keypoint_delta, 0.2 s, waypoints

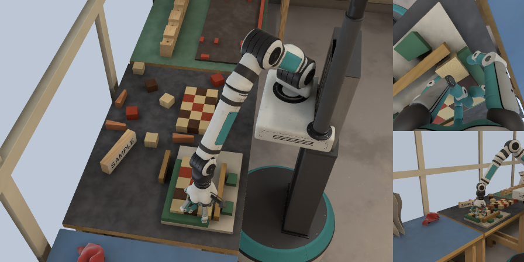R 8 1409 843, -2 99 -11, -99 0 16, 39, tips 0 28 100, 38 -13 147, 16 22 109, -16 22 109, -39 -13 147. Base. Camera 1467, -1 76 66, 100 1 0

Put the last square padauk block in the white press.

R500494502497500501505500500i500500500m500500500r500500500l500500500 B500500500
